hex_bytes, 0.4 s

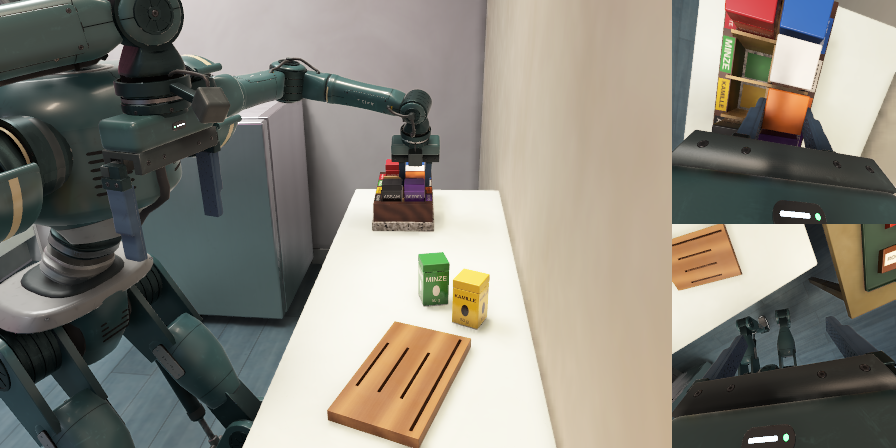R -177 226 559, 0 100 0, -45 0 -89, 110. L 171 463 1361, 4 94 34, 99 1 -14, 47. Base. Camera 557, -2 39 92, 100 5 0

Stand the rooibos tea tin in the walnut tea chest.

8008008008008008000007FC7F67FF800800800757800800800
